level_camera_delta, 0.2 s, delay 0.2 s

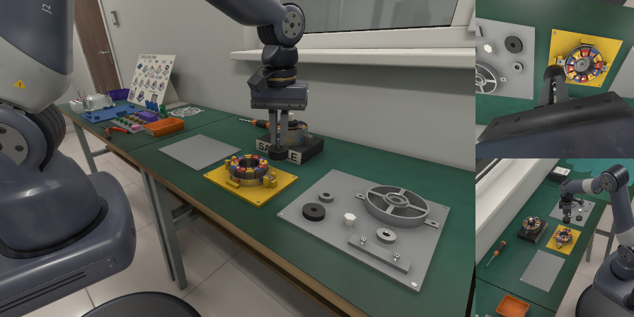R 80 214 510, 0 100 0, -94 0 35, 9. Base. Camera 343, -2 45 89, 100 6 0

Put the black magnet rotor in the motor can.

R434517544500500501491 B500500500
